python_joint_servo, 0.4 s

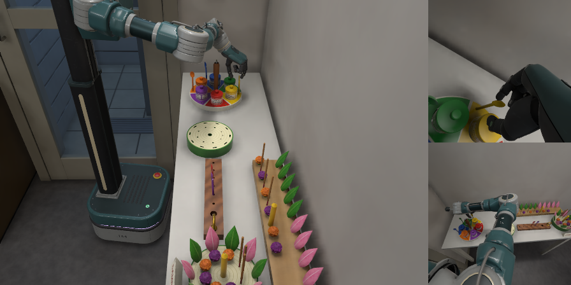R joints 81 15 -103 100 40 -79 95, 531 87 116, 0 -2 -100, 100 1 0, 15, tips 15 26 124, 15 69 125, 6 43 74, -10 40 66, -21 39 60. Torso joints 748. Base. Camera 560 -1229 841, -7 76 -64, 99 10 2
arm.servo_j([1.408, 0.256, -1.795, 1.739, 0.697, -1.372, 1.656])
arm.gripper.move(0.015)
arm.move_thumb(0.015, 0.026, 0.124)
arm.move_index(0.015, 0.069, 0.125)
arm.move_middle(0.006, 0.043, 0.074)
arm.move_ring(-0.010, 0.040, 0.066)
arm.move_little(-0.021, 0.039, 0.060)
torso.move(0.748)
base.move(0.000, 0.000, 0.000)

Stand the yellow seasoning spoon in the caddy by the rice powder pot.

arm.servo_j([1.408, 0.256, -1.792, 1.721, 0.701, -1.361, 1.642])
arm.move_index(0.015, 0.067, 0.125)
arm.move_middle(0.006, 0.044, 0.074)
